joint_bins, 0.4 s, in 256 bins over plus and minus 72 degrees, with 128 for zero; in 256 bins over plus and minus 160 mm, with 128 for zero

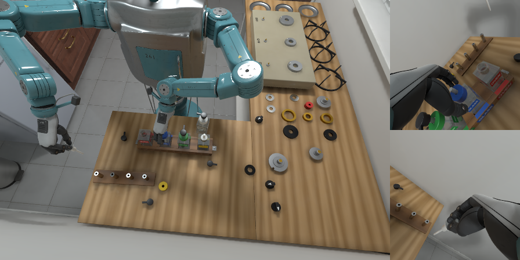R joints 127 44 -120 99 77 -59 64, 583 -241 260, 0 0 -100, 100 -7 0, 0, tips 15 39 124, 24 51 126, 6 56 125. L joints 103 27 -110 124 47 -75 100, 442 57 134, -1 0 -100, -99 13 1, 54, tips 15 -12 124, 23 -81 125, 6 -81 125. Torso joints 314. Base. Camera 765 232 893, -42 -5 -90, -12 99 1

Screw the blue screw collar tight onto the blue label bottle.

129 128 128 128 129 127 128 0 128 128 128 128 128 128 128 128 128 121 102 138 101 159 80 195 139 129 126 128 128 129 128 128 128 128 126 128 128 128
